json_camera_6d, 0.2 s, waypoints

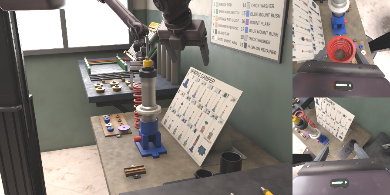R 119 -106 834, 31 60 74, 87 13 -47, 83. L -17 -48 1375, 2 94 -34, -100 2 0, 84. Base. Camera 575, -3 -95 -31
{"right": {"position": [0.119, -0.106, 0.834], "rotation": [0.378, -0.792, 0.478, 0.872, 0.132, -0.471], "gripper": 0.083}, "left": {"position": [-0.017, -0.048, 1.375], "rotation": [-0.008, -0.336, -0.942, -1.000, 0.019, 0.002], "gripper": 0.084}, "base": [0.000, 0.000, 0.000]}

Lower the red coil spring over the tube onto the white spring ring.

{"right": {"position": [0.119, -0.106, 0.834], "rotation": [0.378, -0.793, 0.478, 0.872, 0.132, -0.471], "gripper": 0.083}, "left": {"position": [-0.017, -0.076, 1.365], "rotation": [-0.006, -0.338, -0.941, -1.000, 0.022, -0.001], "gripper": 0.073}, "base": [0.000, 0.000, 0.000]}
